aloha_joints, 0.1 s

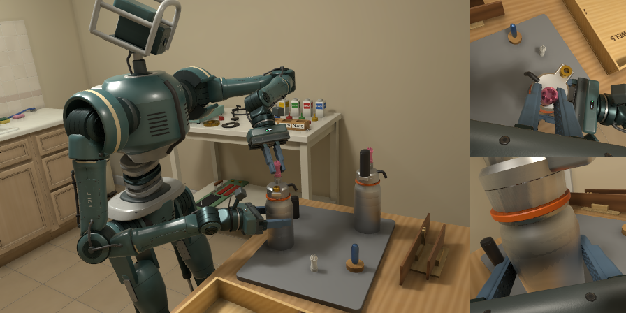R joints 2 16 -36 107 -138 21 -28, 450 34 104, 66 74 -16, 75 -66 0, 74. L joints 91 44 -93 127 -119 60 50, 440 48 241, 47 -41 -78, -66 -75 1, 17. Torso joints 476. Base. Camera 909 -864 631, -52 79 -32, 85 53 -9
[1.593, 0.766, -1.621, 2.216, -2.073, 1.053, 0.877, 0.16, 0.036, 0.280, -0.627, 1.866, -2.408, 0.358, -0.488, 0.68, 0.476, 0.000, 0.000, 0.000]

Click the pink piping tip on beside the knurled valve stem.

[1.610, 0.758, -1.621, 2.210, -2.042, 1.061, 0.875, 0.00, 0.035, 0.277, -0.621, 1.873, -2.411, 0.369, -0.483, 0.60, 0.474, 0.000, 0.000, 0.000]
